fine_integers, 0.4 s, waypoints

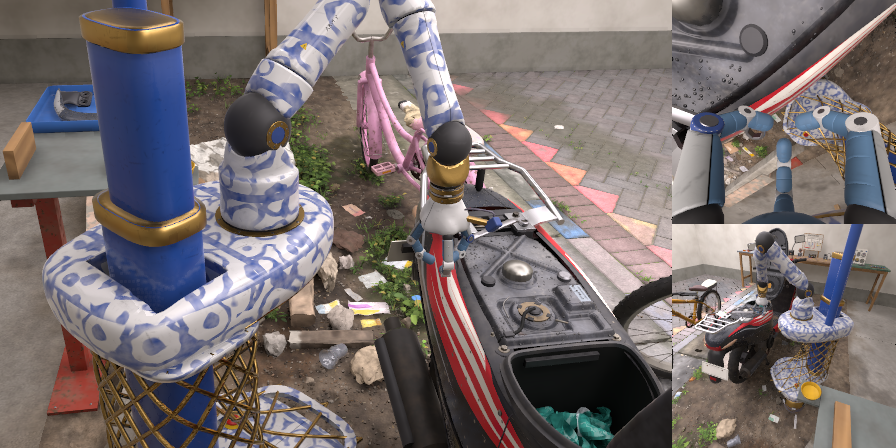R 274 -264 33, 6 -2 -100, -94 32 -7, 28, tips 0 -21 132, 19 11 133, -19 11 133. Base. Camera -671 -775 705, 68 55 -49, 64 -76 3
27443,-26389,3302,-18060,25225,-857,2769,0,-2148,13234,1909,1116,13262,-1893,1110,13256,0,0,0

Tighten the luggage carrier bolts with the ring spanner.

28155,-24181,3270,-18635,24774,-839,2477,0,-1748,13034,1934,1108,13274,-1963,1129,13270,2,-12,-4
